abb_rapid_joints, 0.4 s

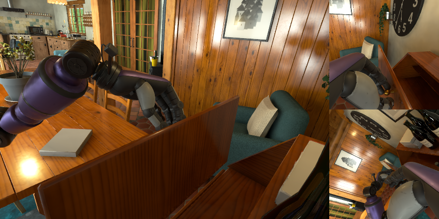R joints 41 -2 -5 122 61 -88 86, 662 10 1303, -22 97 1, 93 21 -28, 168, tips 26 -19 216, 37 182 218, 7 183 219, -22 184 213, -49 181 180. L joints 49 13 -12 89 1 -79 70, 1053 367 1043, 53 -34 -78, -64 -76 -10, 24, tips 26 -53 218, 37 -103 220, 7 -103 219, -22 -104 213, -49 -107 191. Torso joints 443. Camera 996 -163 1329, 4 92 -39, 100 -2 6
T_ROB_R: MoveAbsJ [41.0,-1.8,-5.4,121.7,60.7,-88.2,85.6], vmax, fine, tool0;
T_ROB_R: g_MoveTo 168.0;
T_ROB_R: Set_thumb [26.3,-18.6,216.2];
T_ROB_R: Set_index [36.8,182.5,218.3];
T_ROB_R: Set_middle [7.0,183.2,219.3];
T_ROB_R: Set_ring [-21.9,183.9,212.8];
T_ROB_R: Set_little [-49.0,180.8,180.0];
T_ROB_L: MoveAbsJ [49.1,13.4,-11.8,89.4,1.0,-79.4,70.1], vmax, fine, tool0;
T_ROB_L: g_MoveTo 23.7;
T_ROB_L: Set_thumb [26.5,-53.0,218.0];
T_ROB_L: Set_index [36.7,-102.8,219.8];
T_ROB_L: Set_middle [6.9,-103.0,219.5];
T_ROB_L: Set_ring [-21.8,-103.9,213.1];
T_ROB_L: Set_little [-48.5,-107.4,191.4];
Set_torso [443.3];

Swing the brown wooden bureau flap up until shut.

T_ROB_R: MoveAbsJ [41.0,-1.8,-5.3,121.7,60.7,-88.2,85.6], vmax, fine, tool0;
T_ROB_R: Set_thumb [26.1,-18.5,216.2];
T_ROB_R: Set_index [36.9,182.3,218.3];
T_ROB_R: Set_middle [6.9,183.1,219.3];
T_ROB_R: Set_ring [-22.0,183.8,212.8];
T_ROB_R: Set_little [-49.1,180.7,180.0];
T_ROB_L: MoveAbsJ [49.1,13.2,-12.2,89.3,0.0,-79.3,70.5], vmax, fine, tool0;
T_ROB_L: g_MoveTo 6.7;
T_ROB_L: Set_thumb [27.5,-66.7,214.1];
T_ROB_L: Set_index [36.7,-93.1,216.9];
T_ROB_L: Set_middle [6.9,-97.6,217.4];
T_ROB_L: Set_ring [-21.8,-95.0,213.1];
T_ROB_L: Set_little [-48.5,-98.4,191.3];
